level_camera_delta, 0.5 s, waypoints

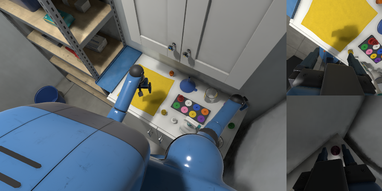R 510 1182 444, 48 85 23, 44 0 -90, 48. L -128 1036 507, 0 100 0, 100 0 -7, 94. Base. Camera 1246, -10 91 41, 99 11 0

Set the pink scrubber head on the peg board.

R500539499500500500500 L501500500 B500500500
